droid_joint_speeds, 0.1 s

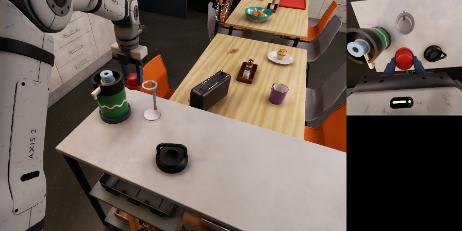R joints -4 37 82 0 62 15, 670 43 257, -1 0 -100, -19 -98 0, 46. Torso joints 606. Camera 64 -239 705, 70 16 -70, 22 -97 0

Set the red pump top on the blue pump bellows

[-0.31, 0.24, -0.59, 0.00, 0.34, 0.31, 0.69, 0.000]
